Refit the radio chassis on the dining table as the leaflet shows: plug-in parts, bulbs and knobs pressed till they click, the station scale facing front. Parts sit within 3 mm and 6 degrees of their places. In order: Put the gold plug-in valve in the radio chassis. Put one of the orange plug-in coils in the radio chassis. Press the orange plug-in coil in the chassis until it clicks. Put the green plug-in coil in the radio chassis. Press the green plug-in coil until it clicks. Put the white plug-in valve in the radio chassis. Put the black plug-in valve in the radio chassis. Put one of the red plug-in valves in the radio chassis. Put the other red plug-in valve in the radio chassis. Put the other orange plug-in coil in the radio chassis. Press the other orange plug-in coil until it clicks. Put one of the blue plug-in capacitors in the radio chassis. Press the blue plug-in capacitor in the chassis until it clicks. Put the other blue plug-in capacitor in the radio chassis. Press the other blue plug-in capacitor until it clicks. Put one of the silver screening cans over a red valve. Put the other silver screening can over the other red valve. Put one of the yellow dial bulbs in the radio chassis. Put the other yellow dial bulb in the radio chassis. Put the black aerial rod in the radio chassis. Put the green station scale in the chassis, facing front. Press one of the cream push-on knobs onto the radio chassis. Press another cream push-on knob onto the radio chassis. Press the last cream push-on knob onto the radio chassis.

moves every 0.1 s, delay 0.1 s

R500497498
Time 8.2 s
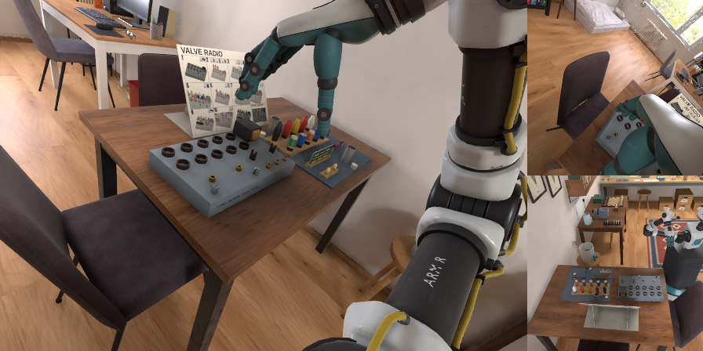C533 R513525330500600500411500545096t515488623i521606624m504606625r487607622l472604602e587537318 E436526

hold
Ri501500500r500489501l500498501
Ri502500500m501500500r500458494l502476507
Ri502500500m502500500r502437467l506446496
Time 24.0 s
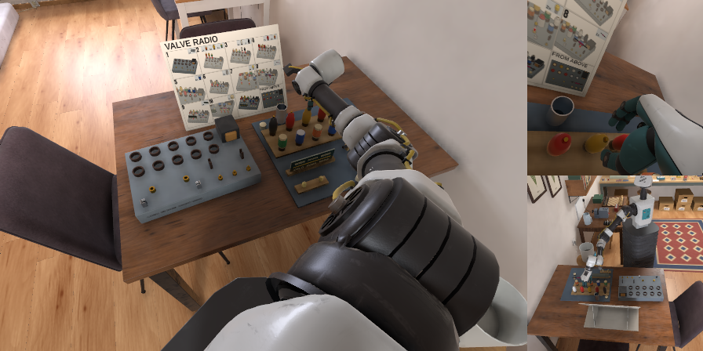C554 R543643434500600500510500600036t515521624i524572625m506573625r490540566l479539560e557592330 E451553

hold
hold
R500508499
R499518499
R499523499
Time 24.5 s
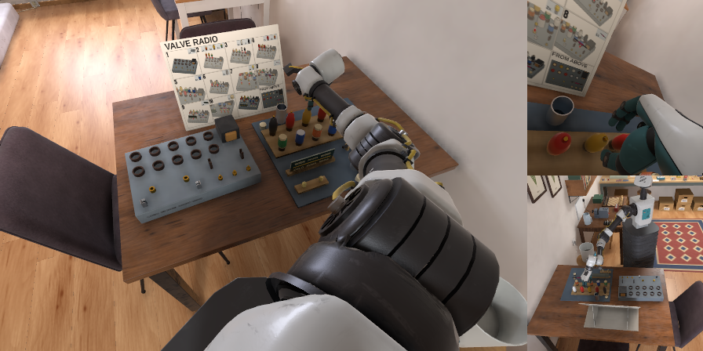C554 R543644434500600500510500600036t515521624i524572625m506573625r490540566l479539560e557592330 E451553

R499518499
R500509499
R500502498
hold
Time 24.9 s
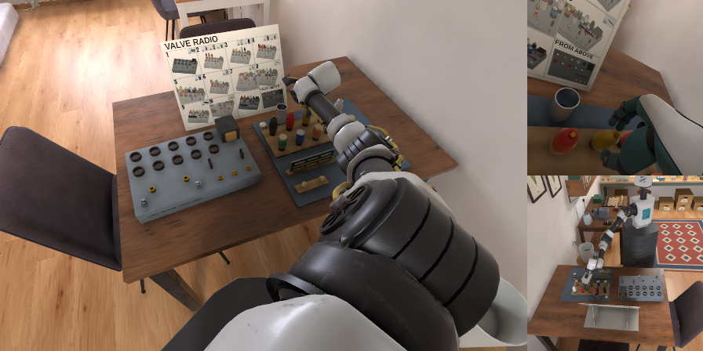C554 R543652435500600500510500600036t515521624i524572625m506573625r490540566l479539560e553595330 E451553

hold
Rt500504500i500496500m500496500
hold
Rt500504500i500496500m500496500
Rt500503500i500496500m500496500
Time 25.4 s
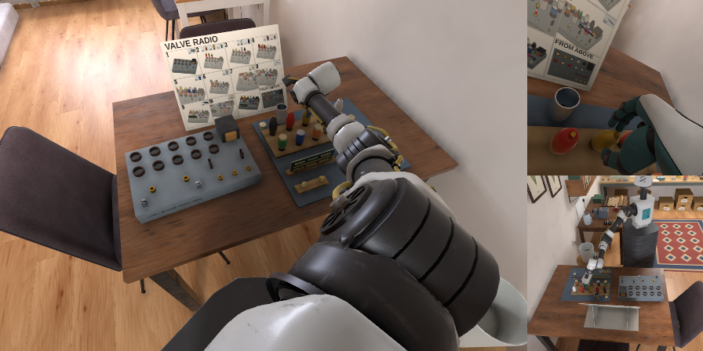C554 R543652435500600500510500600030t515524624i524569625m506570625r490540566l479539560e552596330 E451553

Rt500503500i500496500m500496500
Rt500503500i500496500m500496500
Rt500503500i500496500m500496500
Rt500504500i500496500m500496500
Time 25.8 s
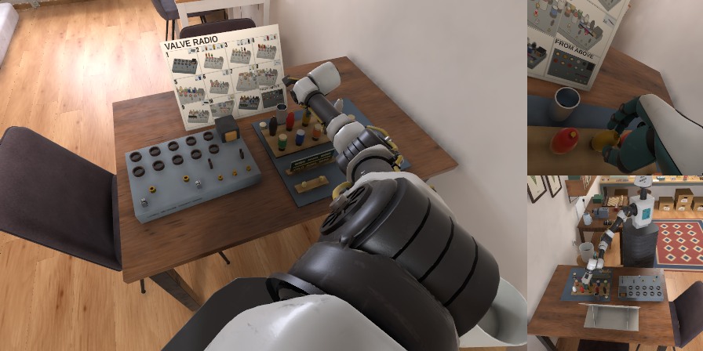C554 R543652435500600500510500600022t515527624i524565625m506565625r490540566l479539560e552596330 E451553

Rt500502500i500499500m500499500
Rt500510497i499497498m500497498r500500498l500501498
Rt501517495i499494498m500494497r500500497l501500497
Rt501518495i499492498m500492497r500500497l501500497
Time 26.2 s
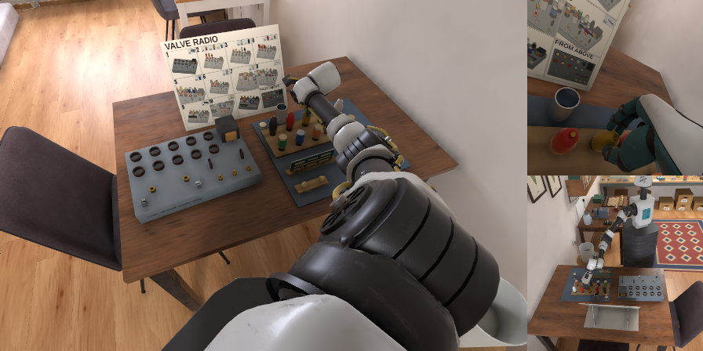C554 R543652435500600500510500600020t515528624i524563625m506564625r490540566l478539560e553596330 E451553

R499488498i499491498m500490497r500500497l501501497
R498472498m500490496r500500497l501501497
R493456496r500500497
R484447492r500500497l500500498
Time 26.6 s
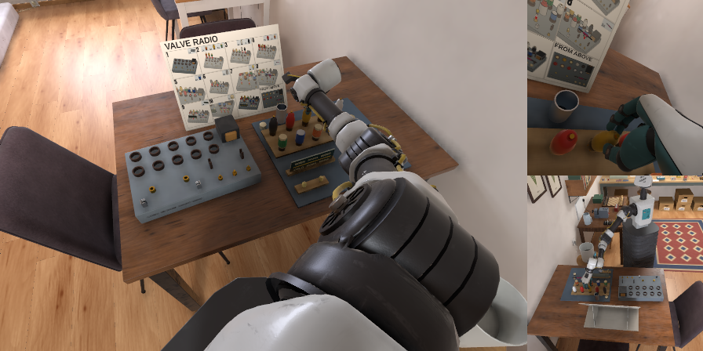C554 R542648434500600500510500599018t515530624i524563625m506564625r490540562l479540555e555594330 E451553

R476447489500499500500
R471449488t502517495r500501497l500500498
R465461486499498501500
R457475483t502517494i498491497m499490496l500501498
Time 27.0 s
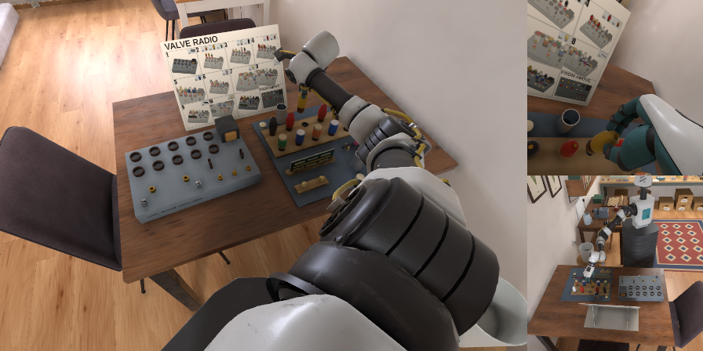C554 R534628432500600500509500600016t515531624i524561625m507563625r490540559l479540553e561587331 E451553

R450489481500498500500
R444494479500498500500r499501499
R443497479500497500500
R443498479
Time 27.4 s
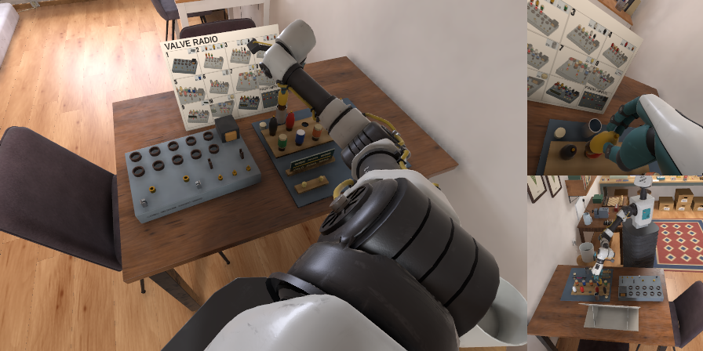C554 R515622425500600500507500600016t516531624i523562625m506563625r490541557l478541551e552594331 E451553

R443499478500498500500t501517495r500502499l500501500
R443498478500497500500
R443498478
R444498479500498500500
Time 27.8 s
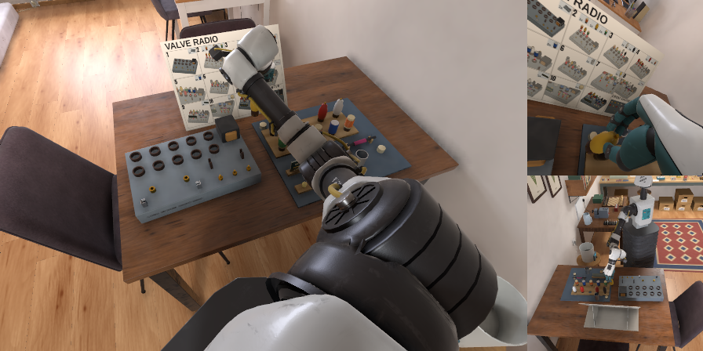C554 R493622416500600500503500600016t516531624i523561625m506563625r490543556l478542551e532604328 E451553

R444499478500498500500
R445499478500497500500
R445500478
R444501479500498500500
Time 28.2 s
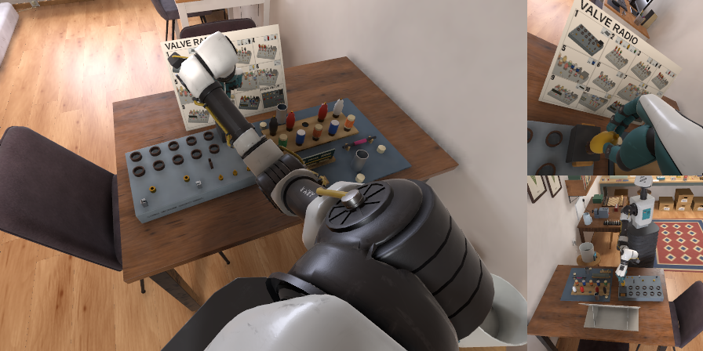C554 R470622408500600500500500600016t516531624i523561625m506563625r490543556l478542551e510608323 E451553

R443502479500498500500
R444503478500497500500
R445503478
R445503478500498500500
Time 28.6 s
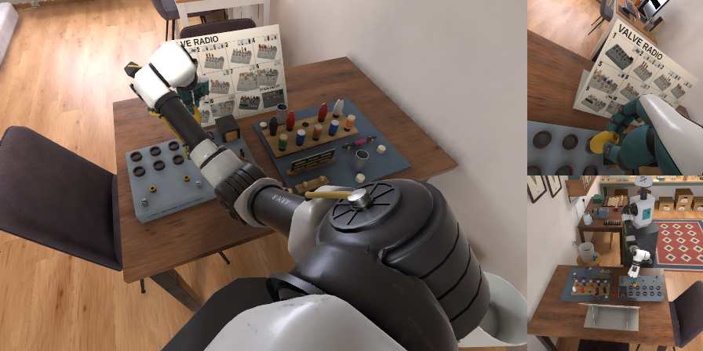C554 R448623400500600500497500600016t516531624i523561625m506563625r490543556l478542551e491606315 E451553

R444503479500498500500
R445503479500497500500
R453506481
R465511485501499501500
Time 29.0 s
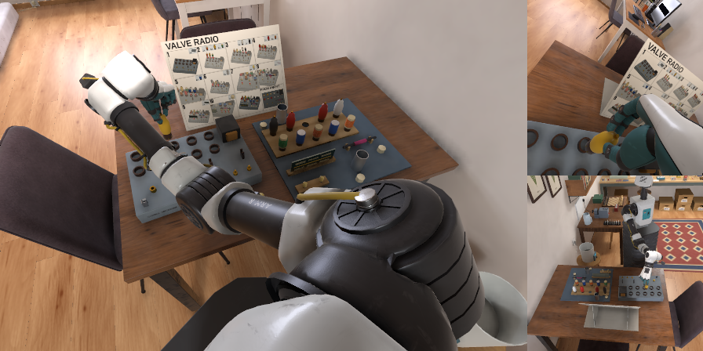C554 R426626392500600499494501600016t516531624i523561625m506563625r490543556l478542551e477600309 E451553

R478519491501499501500
R489525495
R497522498
R500512498
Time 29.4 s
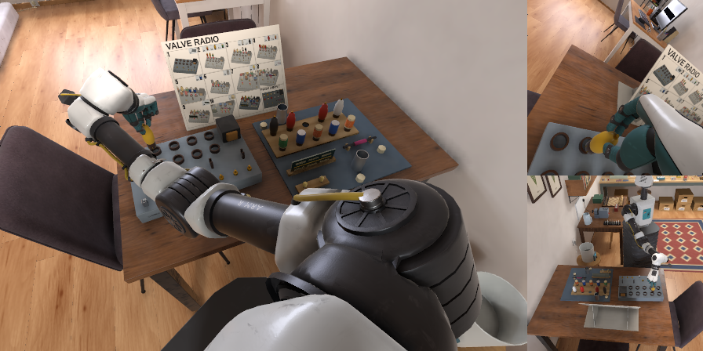C554 R415633389500600500493500600016t516531624i523561625m506563625r490543556l478542551e472597306 E451553

hold
hold
R500492500503500499500
R500488502505500498500
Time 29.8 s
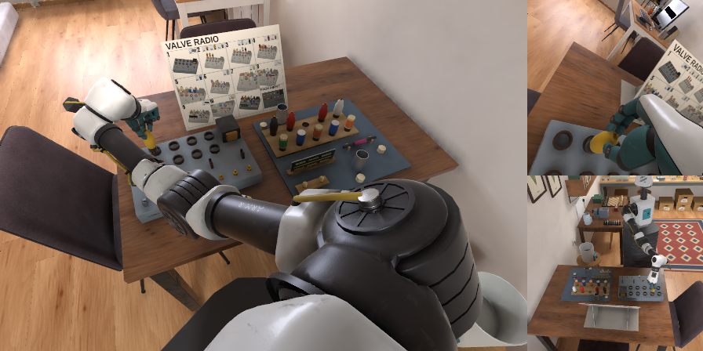C554 R415636388500600500492500600016t516531624i523561625m506563625r490543556l478542551e472598305 E451553

R500491502505500498500
R500500500
R500505498t500517494
R500505498
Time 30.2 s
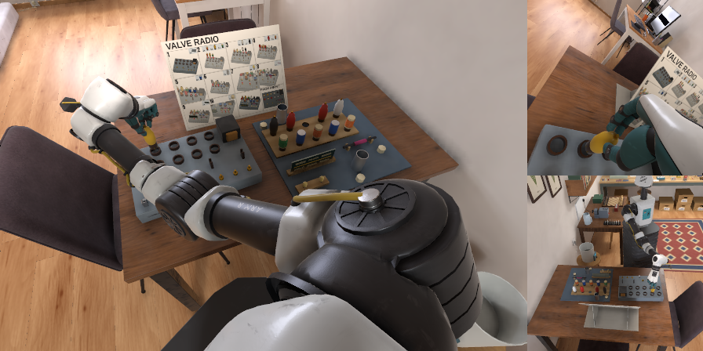C554 R415634390502600505492495600016t516531624i523561625m506563625r490543556l478542551e472598305 E451553

hold
hold
R500498499
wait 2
R500498498501500500500
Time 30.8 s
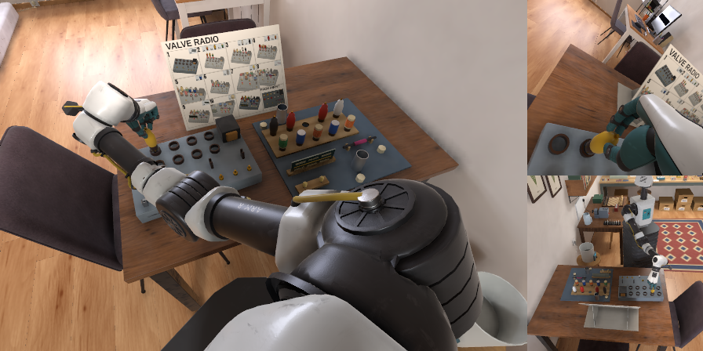C554 R415636390502600505492495600016t515531624i523561625m506563625r490543556l478542551e472598305 E451553

R500499498502500500500
R499500498
R499501499
R500502499
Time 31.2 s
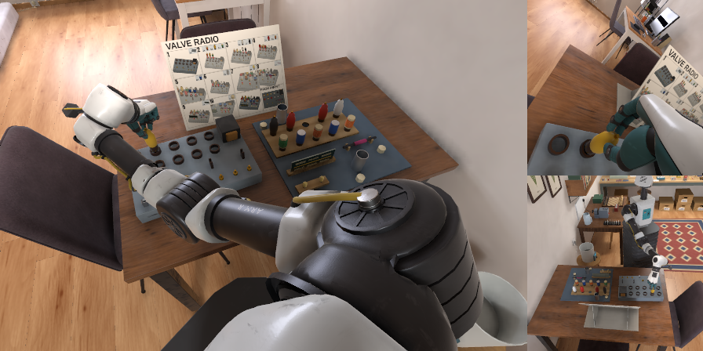C554 R415637390502600507492493599016t515531624i523561625m506563625r490543556l478542551e472599304 E451553

R501504498
R501505498
R500504499
R500502499
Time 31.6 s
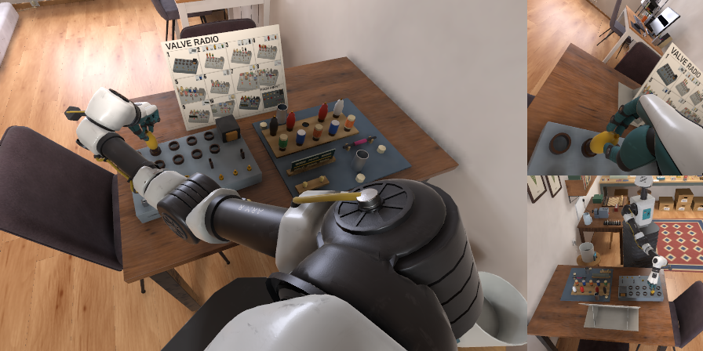C554 R415639389502600507492493599016t515531624i523561625m506563625r490543556l478542551e472599304 E451553

hold
hold
hold
R500503498t502520493i499490497m500488495
R501509498t503527489i498486495m500485493
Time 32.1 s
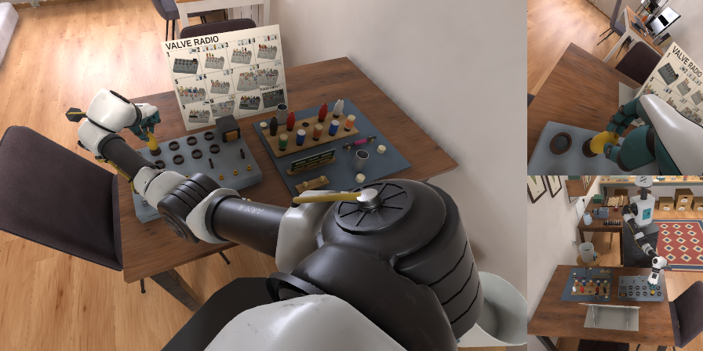C554 R415640390502600507492493599016t515531624i523561625m506563625r490543556l478542551e472599304 E451553

R502517497t503528489m500484493
R503524495t503528488m499484493
R503525495t503529488m499485494
R503524496i498486495
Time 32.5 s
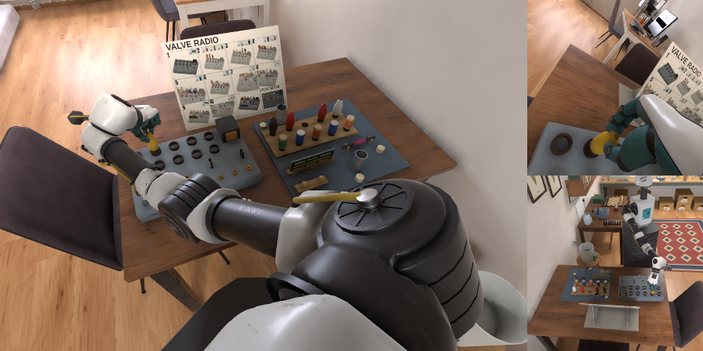C554 R414641391500600510492491599015t515532623i524561625m506563625r490543556l478542551e471599306 E451553

hold
hold
R502515498
R501506499
R500500500
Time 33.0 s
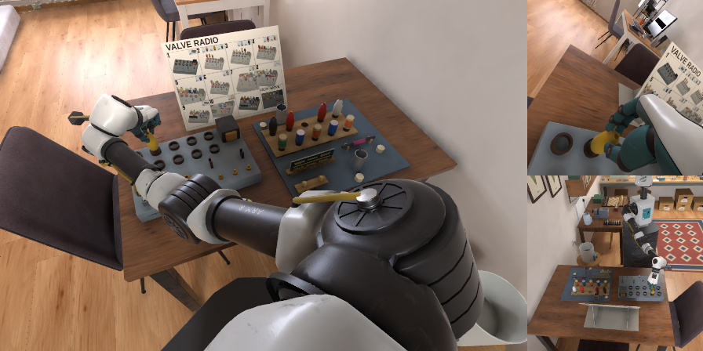C554 R414641391500600509493491599015t515532623i525561625m506564625r490543556l478542551e471599306 E451553

R500495499
R500495499
hold
hold
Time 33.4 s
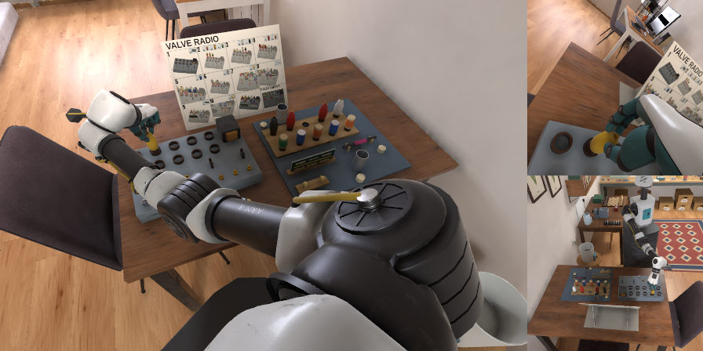C554 R415640390502600507493493599015t515531624i525560625m506563625r490543556l478542551e472599304 E451553

Rt503523492i498491497m499488495
R501495499t501508498i499497499m500496498
R504486500500501500500t500499500i500501500m500501500
R510477501500502500500t500497500i500503500m500503500
R522480503500504500500t500495500i500505500m500506500
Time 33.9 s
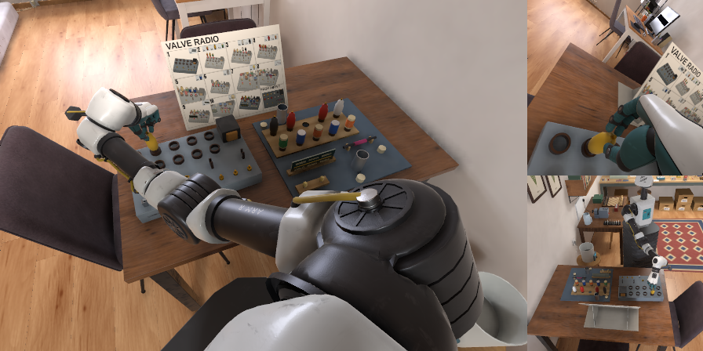C554 R416637390502600507493493600015t515531624i525560625m506563625r490543556l478542551e472599304 E451553

R535492505499506500500t500487500i500514500m500512500r500498503l501498503
R547500508499508500500r500499503l500499503
R552502509499510500500t500493500i499508500m500506500r500498506l500498505
R555503509499510500500r500499504l500499503
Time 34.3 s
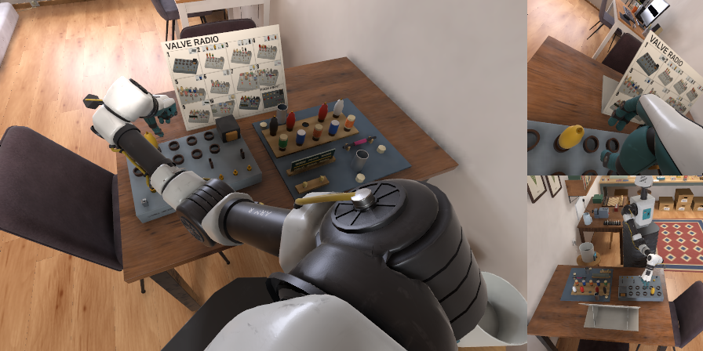C554 R430635393502600506502494600039t515519624i525574625m506575625r490542559l478541554e478604305 E451553

R556503510499510500500
R555503510500510500500r500500502l501500502
R555503510500511500500r500500502
R556503510499511500500r500500502
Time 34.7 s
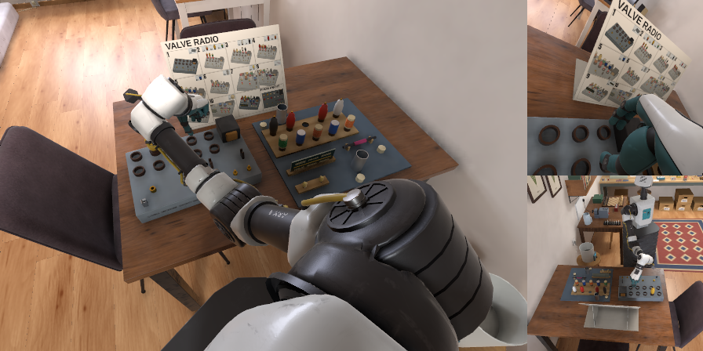C554 R452637397502600505516495599042t515518624i524575625m506575625r490541563l478539557e492612308 E451553

R556503510499510500500r500500502l500500502
R555503509499510500500
R555503509499510500500
R556503510499510501500r500499501
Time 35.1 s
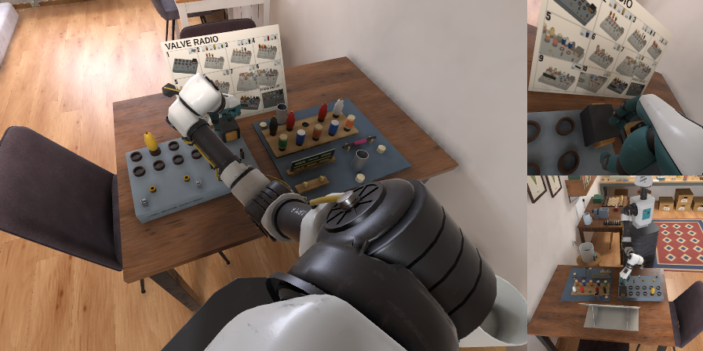C554 R474638401502600504530496595042t515518624i524575625m506575625r490541565l478539559e507616312 E451553

R556503510500510501500
R555503510500511500500
R555503510499511500500
R555503510499510500500
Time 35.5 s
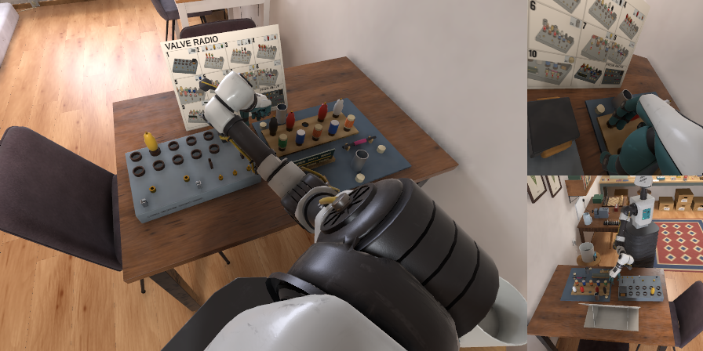C554 R496641406501600503544497590042t515518624i524575625m506575625r490540566l478539560e526615317 E451553

R555502509500510500500
R555502509500510500500
R555502509499510501500
R556503510499510501500
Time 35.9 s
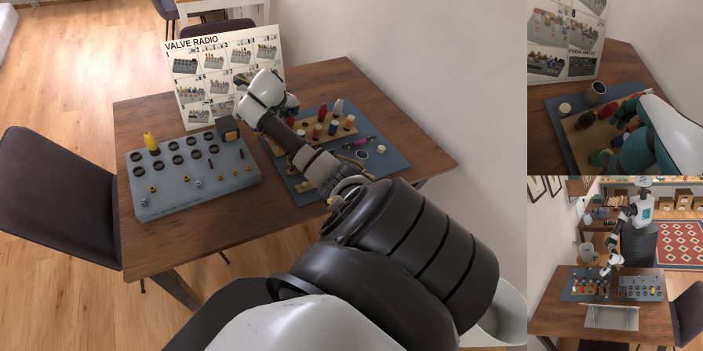C554 R518642410501600502556498583042t515518624i524575625m506575625r490540566l478539560e545610320 E451553

R556503510499510500500
R555504510500510500500
R551504509500510500500
R541507507500508500500
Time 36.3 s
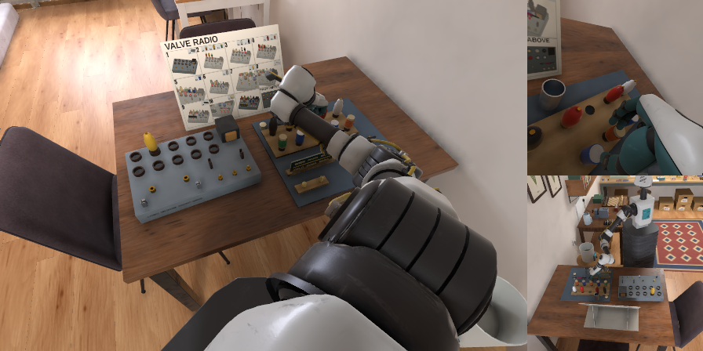C554 R540645414500600500567500575042t515518624i524575625m506575625r490540566l478539560e561599323 E451553

R529509505500506500500
R516507502
R506501500500501500500
hold
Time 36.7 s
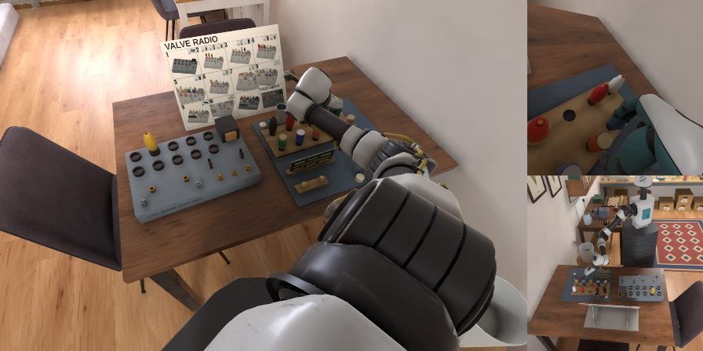C554 R550648417500600500572500570042t515518624i524575625m506575625r490540566l478539560e565595323 E451553

R499498498
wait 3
R499499499
hold
hold
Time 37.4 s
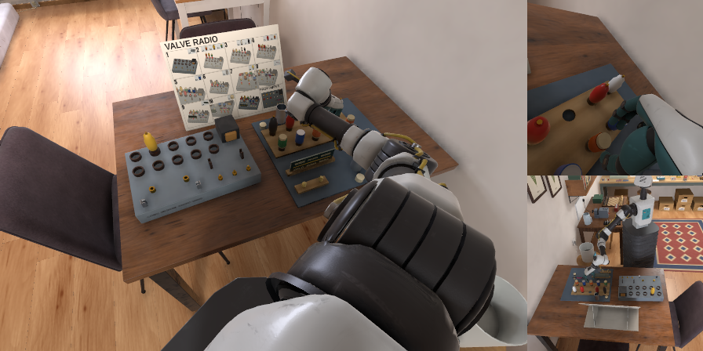C554 R550648416500600500572500570042t515518624i524575625m506575625r490540566l478539560e565595323 E451553

hold
R499508499
R499518499
R499522498
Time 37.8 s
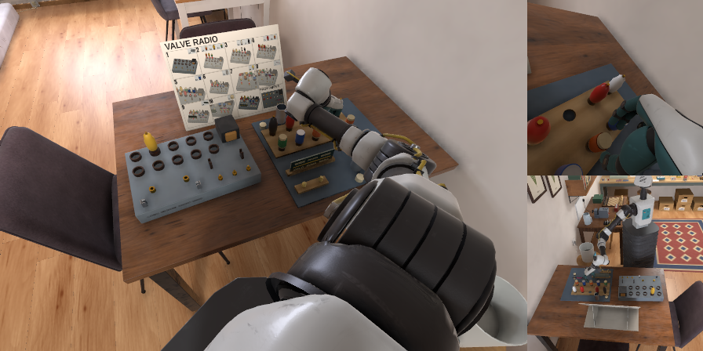C554 R550649417500600500572500570042t515518624i524575625m506575625r490540566l478539560e564596323 E451553

R499517499
R499509499
hold
hold
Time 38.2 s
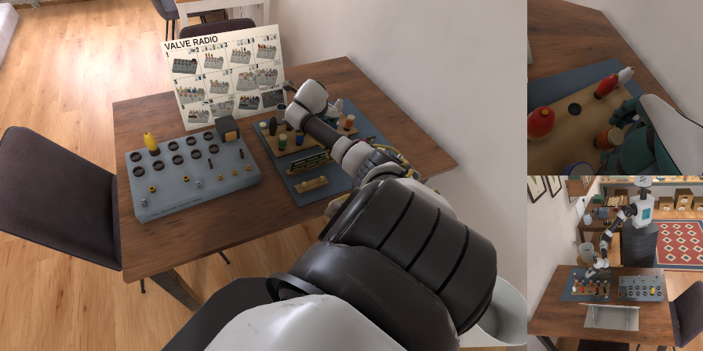C554 R550657417500600500572500570042t515518624i524575625m506575625r490540566l478539560e560601322 E451553

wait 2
Rt500504500i500496500m500495500
hold
Rt500504500i500496500m500495500
Rt500503500i500496500m500495500
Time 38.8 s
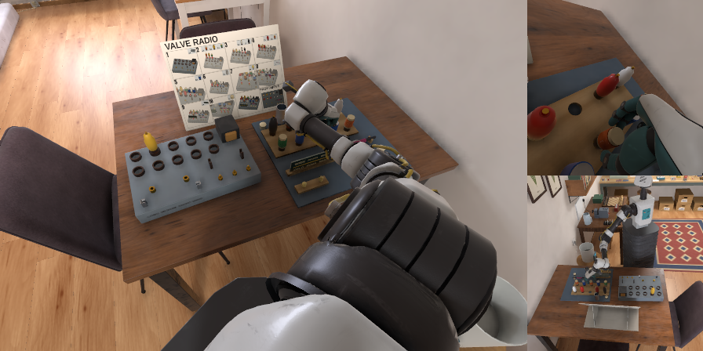C554 R550657417500600500572500570036t515521624i524572625m506572625r490540566l478539560e560601322 E451553

Rt500503500i500496500m500495500
Rt500503500i500496500m500495500
Rt500503500i500496500m500495500
Rt500503501i500496501m500499500
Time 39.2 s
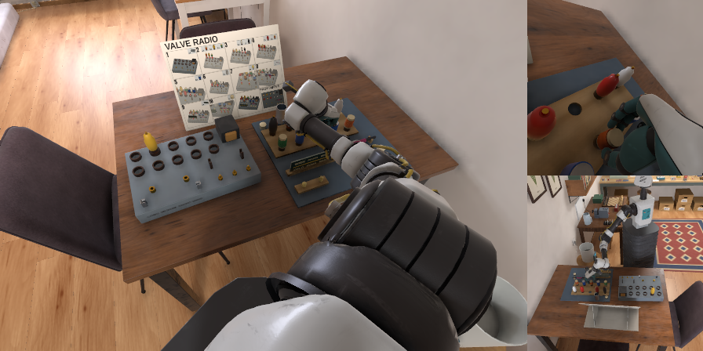C554 R550657417500600500572500570028t515524624i524567625m506567625r490540566l478539560e560601322 E451553

Rt500499500i500496500
Rt500503500i500499500m500497499
Rt501510498i499497499m500493498r500501498l501500498
Rt501515496i499495498m500493497r500500497
